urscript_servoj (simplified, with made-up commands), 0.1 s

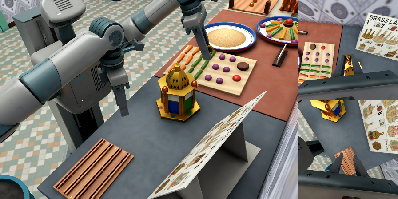R joints 123 29 -83 108 -54 102 23, 454 -98 240, 0 0 -100, 88 -47 0, 42. L joints 136 42 -97 106 -71 102 85, 547 253 288, 32 13 -94, 39 -92 0, 24. Torso joints 488. Base. Camera 939 -449 794, -53 52 -67, 75 66 -8
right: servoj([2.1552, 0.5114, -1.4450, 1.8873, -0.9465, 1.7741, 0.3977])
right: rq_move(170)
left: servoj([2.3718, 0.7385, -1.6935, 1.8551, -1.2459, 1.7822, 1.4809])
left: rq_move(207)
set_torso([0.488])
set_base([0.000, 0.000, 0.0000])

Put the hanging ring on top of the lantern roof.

right: servoj([2.1568, 0.5112, -1.4442, 1.8858, -0.9454, 1.7753, 0.3972])
left: servoj([2.4790, 0.6862, -1.7772, 1.8967, -1.1393, 1.7906, 1.7496])
left: rq_move(255)
set_torso([0.487])
set_base([0.000, 0.000, 0.0002])
